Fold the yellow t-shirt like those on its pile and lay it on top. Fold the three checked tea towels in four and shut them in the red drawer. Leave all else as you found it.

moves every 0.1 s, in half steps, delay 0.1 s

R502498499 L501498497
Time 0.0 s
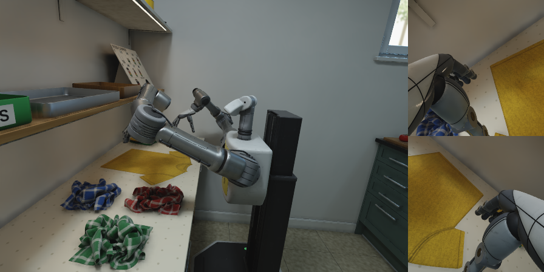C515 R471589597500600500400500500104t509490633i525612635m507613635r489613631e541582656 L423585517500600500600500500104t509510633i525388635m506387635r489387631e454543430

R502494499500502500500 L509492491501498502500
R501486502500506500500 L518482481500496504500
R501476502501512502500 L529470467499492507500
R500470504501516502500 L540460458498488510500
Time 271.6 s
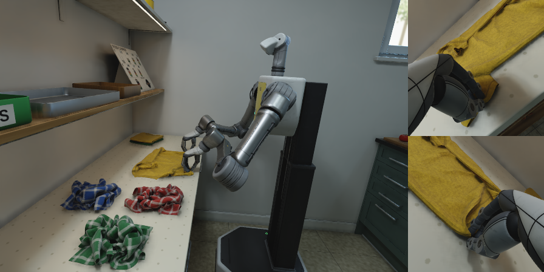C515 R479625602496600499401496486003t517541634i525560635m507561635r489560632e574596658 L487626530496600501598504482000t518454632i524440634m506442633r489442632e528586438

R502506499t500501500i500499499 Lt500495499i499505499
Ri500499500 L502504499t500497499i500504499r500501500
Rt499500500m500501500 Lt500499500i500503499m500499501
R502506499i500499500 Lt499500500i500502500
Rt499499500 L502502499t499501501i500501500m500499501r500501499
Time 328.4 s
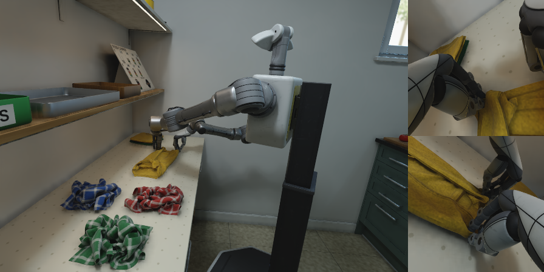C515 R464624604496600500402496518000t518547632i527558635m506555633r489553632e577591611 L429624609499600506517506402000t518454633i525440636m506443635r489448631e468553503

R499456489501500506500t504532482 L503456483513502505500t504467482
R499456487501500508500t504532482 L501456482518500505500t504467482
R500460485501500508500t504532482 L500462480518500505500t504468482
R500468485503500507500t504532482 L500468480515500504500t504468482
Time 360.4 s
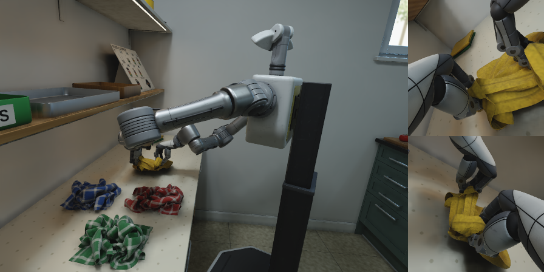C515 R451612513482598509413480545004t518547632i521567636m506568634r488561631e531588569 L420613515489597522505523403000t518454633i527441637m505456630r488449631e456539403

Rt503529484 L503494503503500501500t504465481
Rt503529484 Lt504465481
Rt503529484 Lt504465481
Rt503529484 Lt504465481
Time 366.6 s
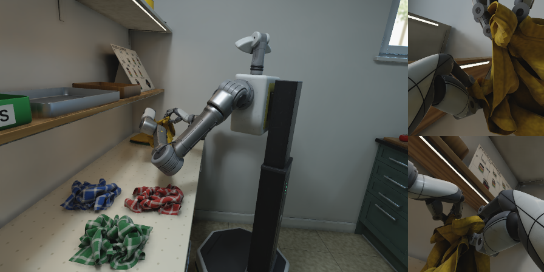C515 R445573590422553532450416520002t519549631i527567637m506568635r488560631e527573651 L414573593455542579480581445000t518453633i527440637m505456630r488449631e467587462

R496498471500494500500t503528484 L496498467500496500500t504466481 B503498488
R497498464500494500500t503528484e483498481 L494498457500494500500t504466481 B504497485
R497498460501492502500t503528484e479498479 L495498450500492500500t504466481 B504496483
R495498456501492502500t503528484e480502476 L496498447501492502500t504466481 B505496481
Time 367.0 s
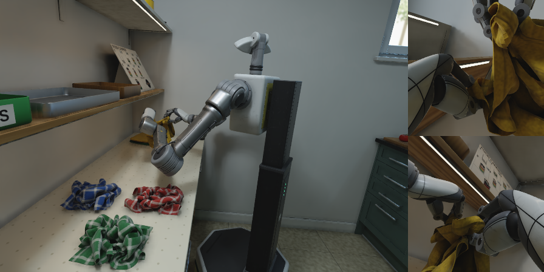C515 R445573590422554531450416520002t519549631i527567637m506568635r488560631e528574651 L414573592455543579480581445000t518453633i527440637m505456630r488449631e467587462

R494498452500492500500t503528484e479502472 L495498445501492502500t504466481 B505496479
R492498449500490500500t503528484e478500471 L492498440500490500500t504466481 B506496478
R493498446498490501500t503528484e478502471 L493498435500490500500t504466481 B506495478
R493498446498490501500t503528484e478502471 L493498435500492500500t504466481 B506495477
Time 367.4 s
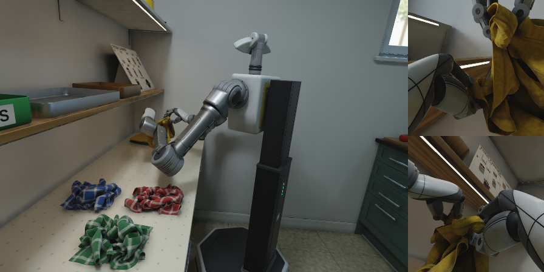C515 R445573590422553532450415519002t519549631i527567637m506568635r488560631e529574650 L414573592455542579480581445000t518453633i527440637m505456630r488449631e468587462

R494498448500490500500t503528484e479502472 L494498439500492500500t504466481 B505495477
R494496448500490500500t503528484e479500472 L492500440500490500500t504466481 B505496478
R495496450500490500500t503528484e481500473 L493498442501490502500t504466481 B505496479
R495498454500492500500t503528484e482500475 L492498444501492502500t504466481 B505496480
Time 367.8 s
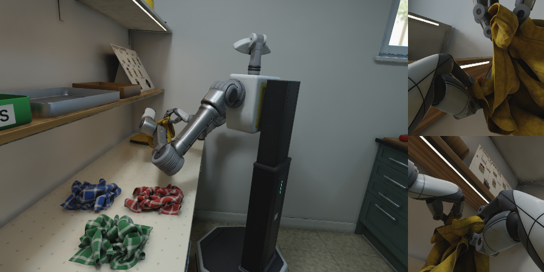C515 R445573589421553531450415520002t519549631i527567637m506568635r488560631e530575649 L414573592455542579480581445000t518453633i527440637m505456630r488449631e468586462

R494498459500492500500t503528484e483500477 L494498452500492500500t504466481 B505496482
R497498464500492500500t503528484e485500481 L496498458500494500500t504466481 B504497484
R497498470500494500500t503528484e488500483 L497498464500494500500t504466481 B503497487
R499498474500496500500t503528484e490500487 L499498470t504466481 B503498489
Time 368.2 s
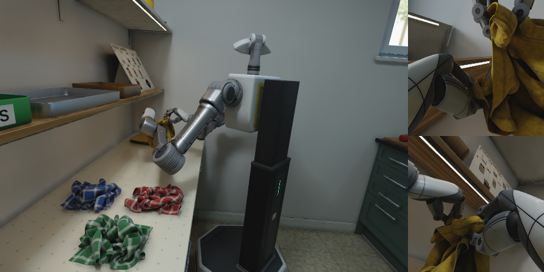C515 R445573590422554531450416520002t519549631i527567637m506568635r488560631e532575649 L414573592455542579480581445000t518453633i527440637m505456630r488449631e469585462

R500498480500496500500t503528484 L501498478500498500500t504466481 B502498492
R499498489t503528484 L499498487500498500500t504466481 B501499495
Rt503528484 L500498496t504466481
Rt503528484 L504498498t504466481
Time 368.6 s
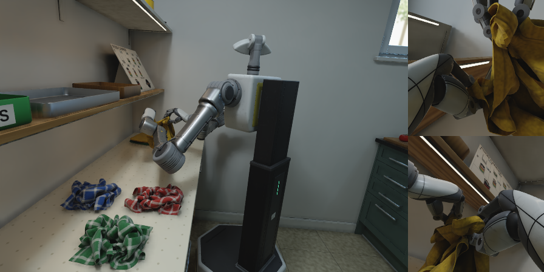C515 R445573590422554531450416520002t519549631i527567637m506568635r488560631e533575649 L414573592455542579480581445000t518453633i527440637m505456630r488449631e469584462

Rt503528484 Lt504466481
Rt503528484 Lt504466481
Rt503528484 Lt504466481
Rt503528484 Lt504466481
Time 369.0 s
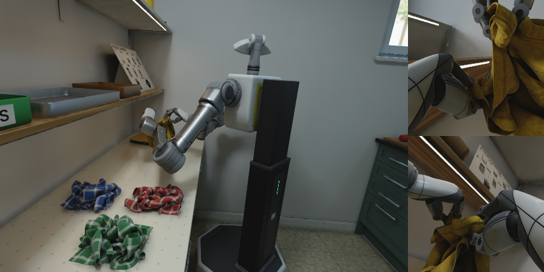C515 R445573590422554531450416520002t519549631i527567637m506568635r488560631e533575649 L414573592455542579480581445000t518453633i527440637m505456630r488449631e469584462

Rt503528484 Lt504466481
Rt503528484 Lt504466481
Rt503528484 Lt504466481
Rt503528484 Lt504466481
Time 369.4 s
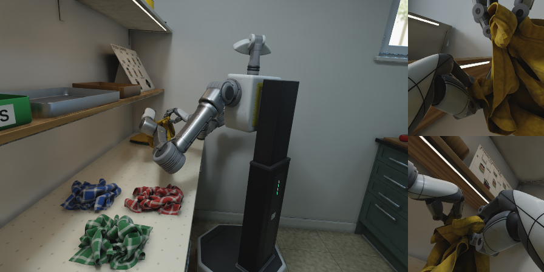C515 R445573590422554531450416520002t519549631i527567637m506568635r488560631e533575649 L414573592455542579480581445000t518453633i527440637m505456630r488449631e469584462

Rt503528484 Lt504466481
Rt503528484 Lt504466481
Rt503528484 Lt504466481
R502498499t503528484 L500498500t504466481
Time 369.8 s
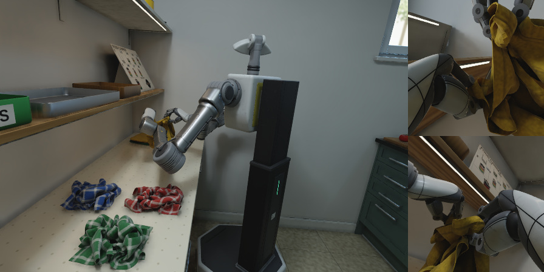C515 R445573590422554531450416520002t519549631i527567637m506568635r488560631e533575649 L414573592455542579480581445000t518453633i527440637m505456630r488449631e469584462

R492498501t503528484 L492498501t504466481
R479496503t503528484 L481496506t504466481
R467496504t503528484 L467494510500502500500t504466481
R457496506t503528484 L457496511498502501500t504466481
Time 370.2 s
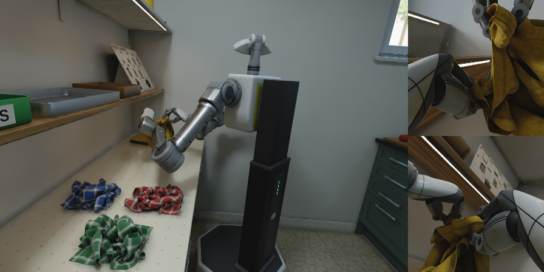C515 R443573590422554532450416520002t519549631i527567637m506568635r488560631e532575648 L412573593455542579480581445000t518453633i527440637m505456630r488449631e467583463

R451496509501502502500t503528484e478482490 L452496515498502501500t504466481
R450496512t503528484e476480491 L449494519t504466481
R449496514t503528484e481482493 L448494521498502501500t504466481
R451494518t503528484e483482492 L451496522t504466481
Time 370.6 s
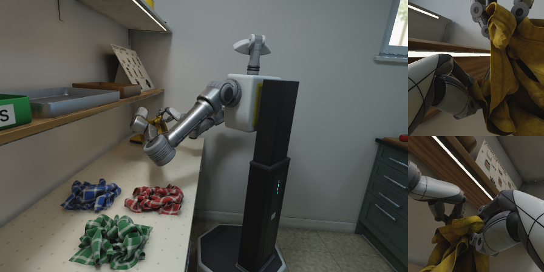C515 R432573592422553533451415520002t519549631i527567637m506568635r488560631e528572646 L401572596456543579479581445000t518453633i527440637m505456630r488449631e457577466

R454496519500502500500t503528484e483482492 L454496523498502501500t504466481
R454498519t503528484e482484490 L454496525t504466481
R452496520501502502500t503528484e482484490 L452496529500502500500t504466481
R450496525t503528484e482484490 L451496531t504466481
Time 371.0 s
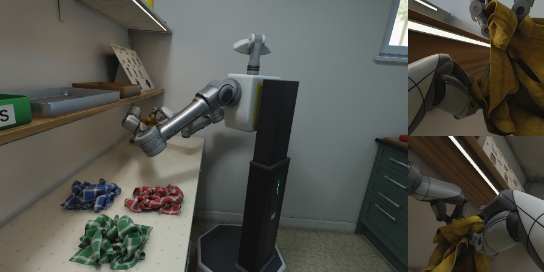C515 R420572596423553534451416521002t519549631i527567637m506568635r488560631e524568645 L390572602458544579478580444000t518453633i527440637m505456630r488449631e448571472

R450498529t503528484e483482492 L450496536500502500500t504466481
R450498534498502501500t503528484e481478493 L450498540t504466481
R453498537t503528484 L453498541501502502500t504466481
R461498535500502500500t503528484 L461500540t504466481
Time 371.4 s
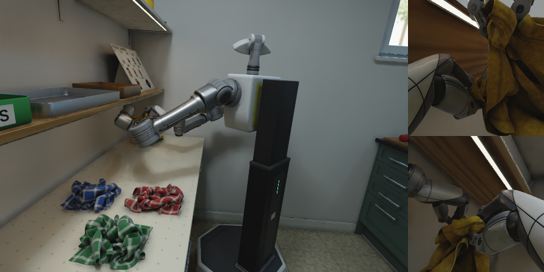C515 R408573602423553535452415522002t519549631i527567637m506568635r488560631e521564643 L378572610459543580477580445000t518453633i527440637m505456630r488449631e438565483

R476500533t503528484 L475500538t504466481
R487504530500502500500t503528484 L488504532498500501500t504466481
R498516525499500498500t503528484 L498516525496498500500t504466481
R504528518498500496500t503528484 L504528518496498500500t504466481
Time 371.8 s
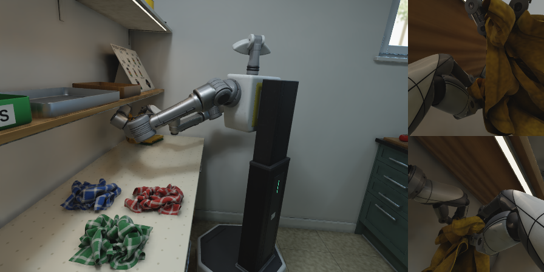C515 R401574609424554536451416523002t519549631i527567637m506568635r488560631e520562643 L371574618460543581476580446000t518453633i527440637m505456630r488449631e434563493

R508530512t503528484e505506502 L508532514497498499500t504466481
R508524507499500498500t503528484 L509522509497498499500t504466481
R506512504t503528484 L508510503t504466481
Rt503528484 L506502499t504466481
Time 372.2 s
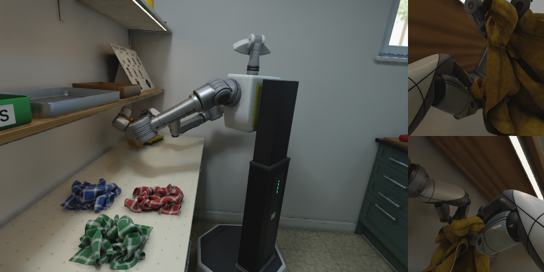C515 R402580612425555536450417523002t519549631i527567637m506568635r488560631e521564644 L371580621459545579478579443000t518453633i527440637m505456630r488449631e434566496

Rt503528484 Lt504466481
Rt503528484 Lt504466481
Rt503528484 L503498501t504466481
Rt503528484 Lt504466481
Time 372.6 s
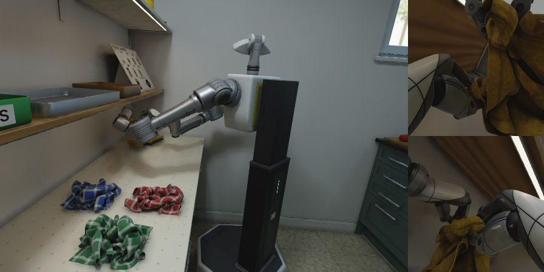C515 R402581612425556536449417524002t519549631i527567637m506568635r488560631e521564644 L372581621459546579478579443000t518453633i527440637m505456630r488449631e435566496

Rt503528484 Lt504466481
Rt503528484 Lt504466481
Rt503528484 Lt504466481
Rt503528484 Lt504466481
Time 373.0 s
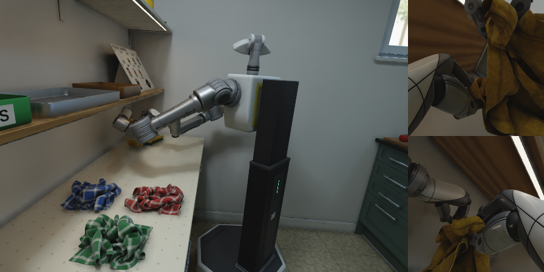C515 R402580612425556536449417524002t519549631i527567637m506568635r488560631e521564644 L372581621459546579478579443000t518453633i527440637m505456630r488449631e435566496

Rt503528484 Lt504466481
Rt503528484 Lt504466481
Rt503528484 Lt504466481
Rt503528484 Lt504466481
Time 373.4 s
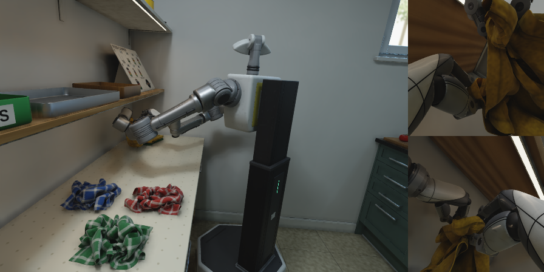C515 R402580612425556536449417524002t519549631i527567637m506568635r488560631e521564644 L372581621459546579478579443000t518453633i527440637m505456630r488449631e435566496

Rt503528484 Lt504466481
Rt503528484 Lt504466481
Rt503528484 Lt504466481
Rt503528484 Lt504466481
Rt503528484 Lt504466481
R504498505t503528484 L506496504t504466481
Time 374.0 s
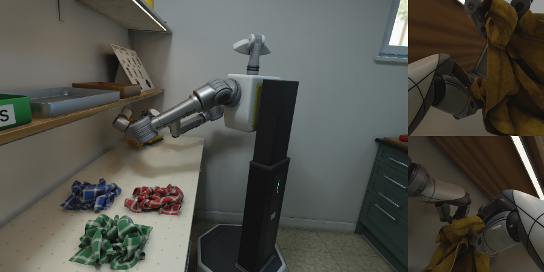C515 R402580612425556536449417524002t519549631i527567637m506568635r488560631e521564644 L372581621459546579478579443000t518453633i527440637m505456630r488449631e435566496

R506498513t503528484 L508496512t504466481
R510496522499500498500t503528484 L510496522498500501500t504466481
R513496534t503528484 L513498534t504466481
R515498542499500498500t503528484 L516498541498498501500t504466481
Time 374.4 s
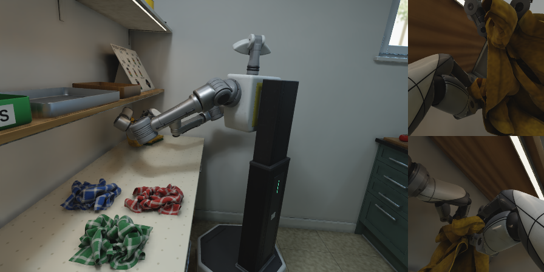C515 R403580616426557535449418524002t519549631i527567637m506568635r488560631e522564646 L373581624459546579478578442000t518453633i527440637m505456630r488449631e435567498

R516500545t503528484e518494534 L516498545497498499500t504466481
R517500547497500499500t503528484e518490536 L516498545t504466481
R516498545497500497500t503528484 L519498546497500499500t504466481
R516498545498500496500t503529484 L519498546496498500500t504466481
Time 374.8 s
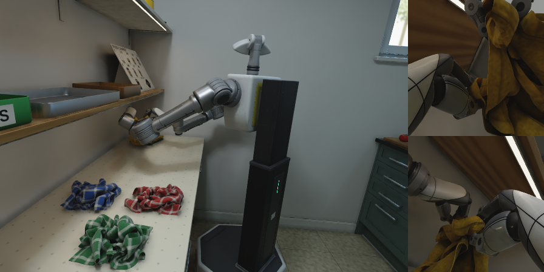C515 R406581626426558535448419525002t519549631i527567637m506568635r488560631e527563653 L375581634459548578479578441000t518453633i527440637m505456630r488449631e435569505

R516502545498500495500t503529484 L516502545493498499500t504466481
R515504548497502493500t503529484 L517504547493500499500t504466481
R515508548496504491500t503529484 L517506547493500499500t504466481
R515512548496504491500t503529484e515492524 L517512547492500497500t504466481
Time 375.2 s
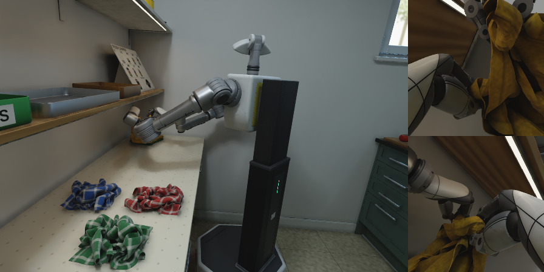C515 R409582636430562534444422527002t518549632i527567637m506568635r488560631e531563660 L378582644459552575480575437000t518453633i527440637m505456630r488449631e435570514

R516514545496502491500t503529484e515490524 L518516545490498498500t504466481
R515516544496502491500t503529484e515494519 L518516545490498498500t504466481
R515520544496504491500t503529484e514498516 L517518543492500497500t504466481
R514522540496504491500t503529484e513498514 L516520539492500497500t504466481
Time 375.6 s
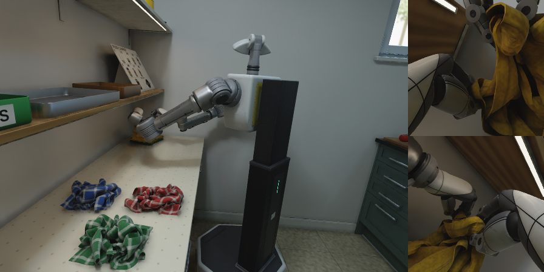C515 R412586646435568533439427531002t518549632i527566637m506568635r488560631e536561665 L381587654459557571482571432000t518453633i527440637m505456630r488449631e435571523

R513522538495504489500t503529484 L513522538489500496500t504466481
R511522534492504488500t503529484 L512522536487500495500t504466481
R510526533492504486500t503529484 L513524534486498493500t504466481
R510530533491504484500t503529484m500490496 L512526532485498491500t504466481
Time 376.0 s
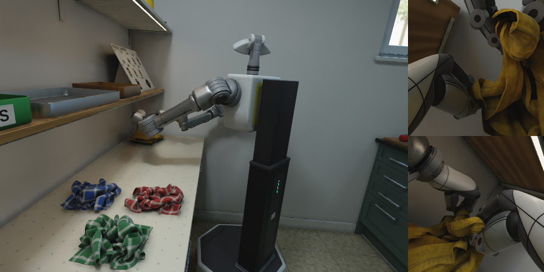C515 R414592654442575531434434537002t518548632i527566637m506568635r488560631e538561668 L384593663462565566484566426000t518453633i527440637m505456630r488449631e435569531

R510532531491504484500t503530483 L512530532485500491500t504466481
R511534530491504484500t503530483e500492504 L511534530485500491500t504466481
R511536528491504484500t503530484r500499500e497492503 L511538528485500491500t504466481
R507536525491504484500t503530484e496496500 L511536524485500491500t504466481
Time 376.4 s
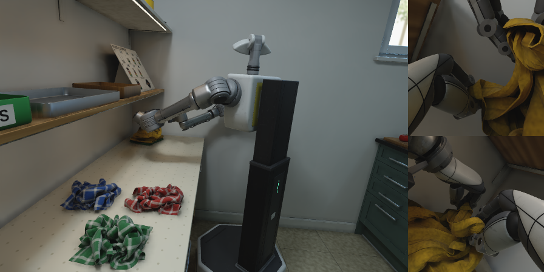C515 R416601660452583527428445543002t518548632i527566637m506568635r488560631e540560670 L385601669466574558489559420000t518453633i527440637m505456630r488449631e434564540

R507534521493504485500t503530483e494498496 L509534520486500493500t504466481
R505528515495502489500t504530483m500490496 L507528516489500494500t504466481
R503522512496502491500t504531483 L508520512491500495500t504466481
R505514506t504531483 L507512506t504466481
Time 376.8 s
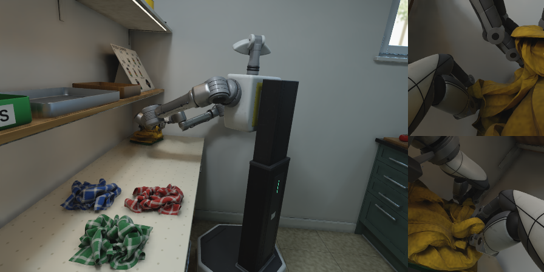C515 R417608664460589524425454547002t518548632i527566637m506567635r488559631e539560670 L386608673470580552491552415000t518453633i527440637m505456630r488449631e434558548

R503504503499500498500t504531483 L504504500496500500500t504466481
Rt504531483 Lt504466481
Rt504531483 Lt504466481
R504498498t504531483 Lt504466481
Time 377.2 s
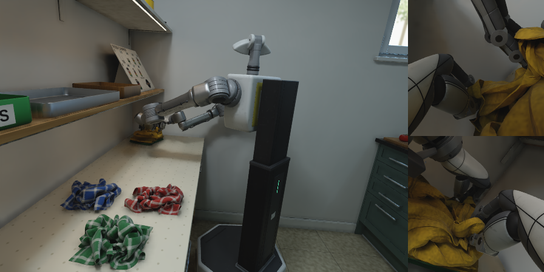C515 R417610665463590523424456548002t518548632i527566637m507567635r488559631e539560670 L387610674471582550492550414000t518453633i527440637m505456630r488449631e434556551

Rt504531483 L506498499t504466481
Rt504531483 Lt504466481
Rt504531483 L508498499t504466481
Rt504531483 Lt504466481
Rt504531483 L507498497t504466481
Rt504531483 Lt504466481
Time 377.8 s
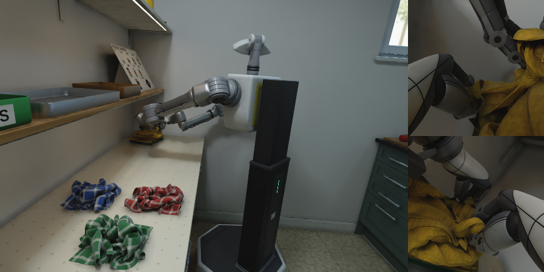C515 R417610665463590523424456548002t518548632i527566637m507567635r488559631e539560670 L387610674471582550492549413000t518453633i527440637m505456630r488449631e434557551

Rt504531483 Lt504466481
Rt504531483 Lt504466481
Rt504531483 Lt504466481
Rt504531483 Lt504466481
Rt504531483 Lt504466481
Rt504531483 Lt504466481
Rt504531483 Lt504466481
Rt504531483 Lt504466481
Rt504531483 Lt504466481
Rt504531483 Lt504466481
Rt504531483 Lt504466481
Rt504531483 Lt504466481
Rt504531483 Lt504466481
Rt504531483 Lt504466481
Rt504531483 Lt504466481
Rt504531483 Lt504466481
Rt504531483 Lt504466481
Rt504531483 Lt504466481
Rt504531483 Lt504466481
Rt504531483 Lt504466481
Rt504531483 Lt504466481
Rt504531483 Lt504466481
Rt504531483 Lt504466481
Rt504531483 Lt504466481
Rt504531483 Lt504466481
Rt504531483 Lt504466481
Rt504531483 Lt504466481
Rt504531483 Lt504466481
Rt504531483 Lt504466481
Rt504531483 Lt504466481
Rt504531483 Lt504466481
Rt504531483 Lt504466481
Rt504531483 Lt504466481
Rt504531483 Lt504466481
Rt504531483 Lt504466481
Rt504531483 Lt504466481
Rt504531483 Lt504466481
Rt504531483 Lt504466481
Rt504531483 Lt504466481
Rt504531483 Lt504466481
Rt504531483 Lt504466481
Rt504531483 Lt504466481
R503500501499502498500t504531483 L505500502499500498500t504466481
R503502503498502496500t504531483 L504506505t504466481
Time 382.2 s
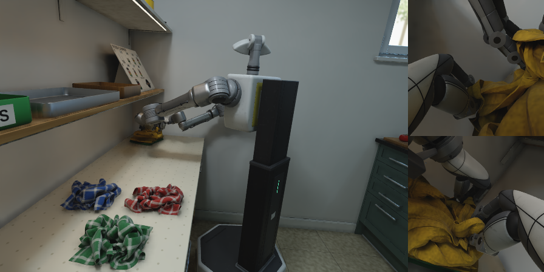C515 R417610665463590523424456548002t518548632i527566637m507567635r488559631e539560670 L387610674471582550492549413000t518453633i527440637m505456630r488449631e434557550

R504506505497502497500t504531483 L504510509497500497500t504466481
R504508505496502495500t504531483 L504514509493498494500t504466481
R504508505498502495500t504531483i494473489 L502512510493498494500t504466481
R504508505498502495500t504531483 L504512509494498496500t504466481
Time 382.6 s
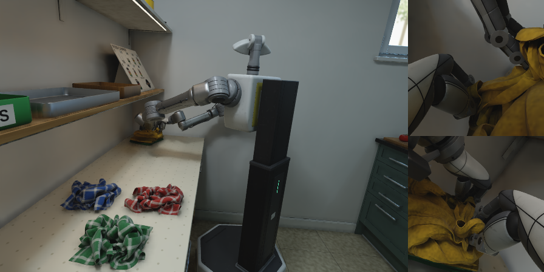C515 R418612666466592521423460550002t518548632i527566637m507567635r488559631e539560669 L387613676474584547494547412000t518453633i527440637m505456630r488449631e434554555

R504506505t504531483i495472488m499490496 L503506507495500498500t504466481
R504506505498500496500t504531483 L504506505497500497500t504466481
Rt504531483 Lt504466481
Rt504531483m500490496r500499500 Lt504466481
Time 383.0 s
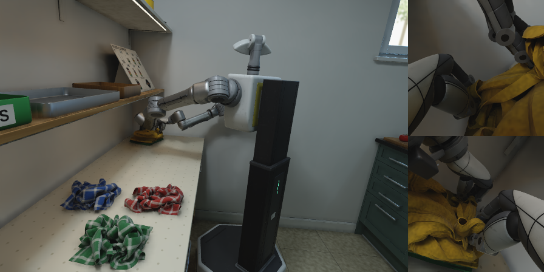C515 R418612667468593521422462551002t518548632i525566637m506566634r488559631e538559669 L387614678475586545495545411000t518453633i527440637m505456630r488449631e436549562

Rt504531483 Lt504466481
Rt504531483 Lt504466481
Rt504531483 Lt504466481
Rt504531483 L504498498t504466481
Rt504531483 Lt504466481
Rt504531483 Lt504466481
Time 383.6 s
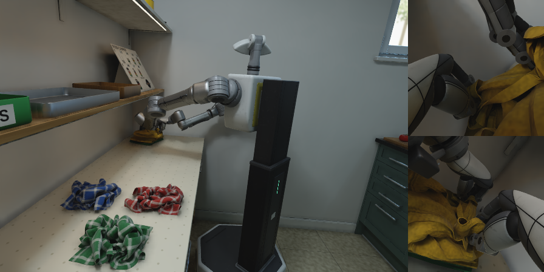C515 R418613667468593521423462551002t518548632i525566637m506566635r488558631e538559669 L387614678476586544496545411000t518453633i527440637m505456630r488449631e436548562

Rt504531483 Lt504466481
Rt504531483 Lt504466481
Rt504531483 Lt504466481
Rt504531483 L505496498t504466481
Rt504531483 Lt504466481
Rt504531483 Lt504466481
